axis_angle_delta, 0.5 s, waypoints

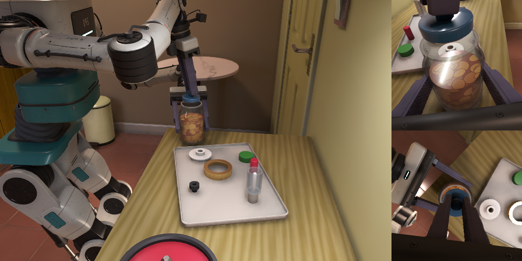R 456 -43 175, 19 9 -98, 43 -90 0, 20. L 456 -55 48, 8 -88 -47, -100 -9 0, 83. Camera 451 -967 481, 2 90 -44, 100 -2 -1

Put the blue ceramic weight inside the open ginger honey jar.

right position: 0.3 0.1 -3.7; rotation: 0.33 -0.91 0.26 0.1; gripper: 0.0
left position: 0.0 0.0 0.0; gripper: 8.2
